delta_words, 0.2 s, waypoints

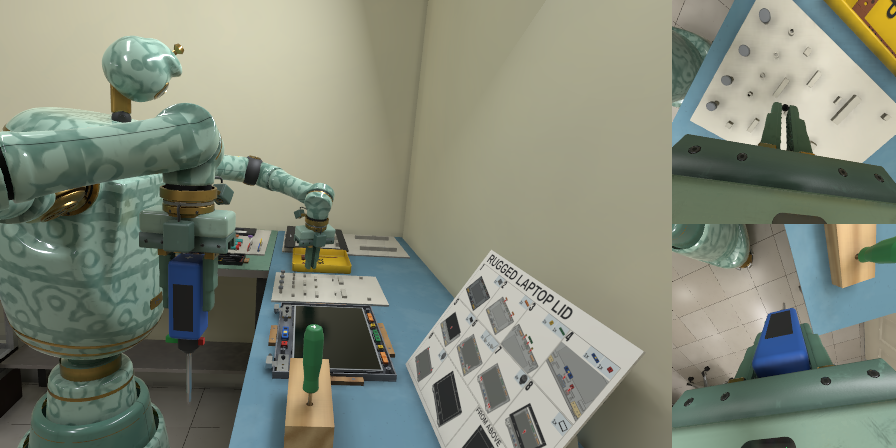R -180 241 570, 0 100 0, 100 0 -4, 42. L -46 412 1305, -7 99 15, 88 -1 48, 8. Base. Camera 488, 2 21 98, 100 -7 0

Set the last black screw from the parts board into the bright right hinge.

R up 1 close 10 L left 17 down 2 near 5 tipaway 8 ccw 2 tipleft 5 close 1 B500500500
